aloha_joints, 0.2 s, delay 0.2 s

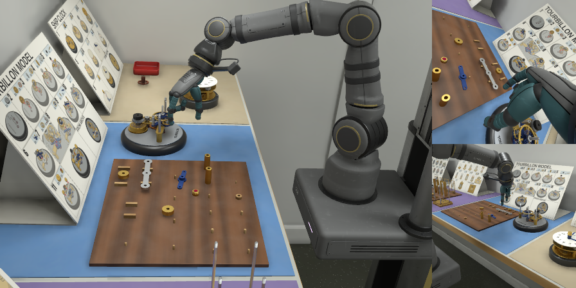R joints 50 5 35 103 32 53 -57, 483 -28 969, -5 7 -100, 88 47 -1, 40, tips 12 3 104, 13 75 105, 6 36 62. Torso joints 435. Base. Camera 509 1034 1477, -9 -88 -47, -100 6 6
[0.864, 0.086, 0.603, 1.796, 0.557, 0.916, -1.000, 0.50, 0.012, 0.003, 0.104, 0.013, 0.075, 0.105, 0.006, 0.036, 0.062, 0.435, 0.000, 0.000, 0.000]

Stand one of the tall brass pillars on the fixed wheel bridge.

[0.843, -0.122, 0.604, 2.102, 0.793, 0.892, -1.245, 0.50, 0.012, 0.003, 0.104, 0.013, 0.075, 0.105, 0.006, 0.036, 0.062, 0.435, 0.000, 0.000, 0.000]
